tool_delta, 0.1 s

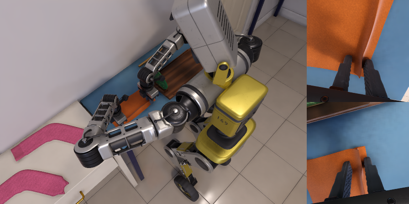R -96 1002 655, 0 100 0, 67 0 -74, 22. L -247 1002 518, 0 100 0, 67 0 -74, 22. Base. Camera 1796, -6 84 54, 100 8 0

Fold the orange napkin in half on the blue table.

R500497501500500500493 L500497501500500500493 B500500500
